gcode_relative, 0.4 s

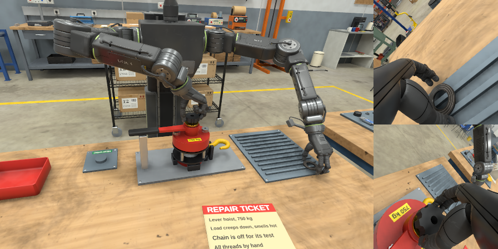R 464 -1 186, 0 -1 -100, -24 97 -1, 46, tips 13 10 105, 20 69 105, 5 68 105, -8 34 53, -18 33 48. L 594 419 23, 0 0 -100, -100 0 0, 62, tips 13 -2 104, 20 -76 106, 5 -77 105, -8 -34 55, -18 -33 50. Base. Camera 1068 -187 508, -84 24 -49, 25 97 4

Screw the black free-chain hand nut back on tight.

T1 G91 G1 X-0.5 Y-0.7 Z0.1 A-0.1 B-0.4 C-37.8 S30.9
T1 M100 (thumb) -0.6 1.0 -1.1
T1 M100 (index) 0.3 -2.5 -1.2
T1 M100 (middle) 0.1 -1.7 -1.4
T1 M100 (ring) 0.0 0.0 -1.2
T1 M100 (little) -0.4 0.0 -1.5
T2 G91 G1 X-0.1 Y-0.4 Z0.2 A0.0 B0.0 C0.0 S61.4
